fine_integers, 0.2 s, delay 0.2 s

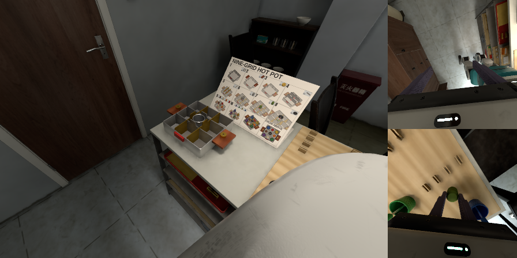R -12 -793 72, 0 0 -100, -60 -80 0, 38. L 301 321 497, 0 0 -100, 0 -100 0, 128. Base. Head -34 45. Camera 137 -46 572, 59 -40 -70, -57 -82 0
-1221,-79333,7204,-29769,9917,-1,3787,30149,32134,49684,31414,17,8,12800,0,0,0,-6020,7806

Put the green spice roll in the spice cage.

-1229,-79340,11814,-29784,9919,-4,2595,30148,32137,49682,31413,17,8,12800,-1,1,0,-6001,7803
